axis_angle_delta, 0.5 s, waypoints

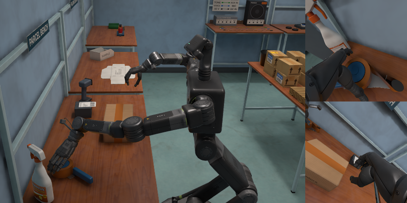R 421 -328 269, 25 5 -97, 95 17 26, 33, tips 15 23 124, 21 71 125, 4 70 125, -12 71 121, -28 74 109. L 712 251 58, 23 -9 -97, -39 -92 -1, 96, tips 15 33 110, 21 -126 110, 4 -127 111, -13 -127 108, -30 -122 87. Base. Camera 201 1500 1012, 4 -90 -42, -100 -6 3

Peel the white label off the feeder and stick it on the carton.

right position: 7.2 -2.5 -5.8; rotation: 0.20 -0.98 0.06 8.0; thumb: 0.0 0.0 0.0; index: 0.0 0.0 0.0; middle: 0.0 0.0 0.0; ring: 0.0 0.0 0.0
left position: -2.8 0.7 5.9; rotation: 0.27 -0.06 -0.96 7.7; thumb: 0.0 -0.5 0.4; index: 0.0 0.9 0.7; middle: 0.0 0.9 0.7; ring: 0.0 1.1 0.8; little: 0.2 0.7 0.7
base: 0.0 0.0 0.0
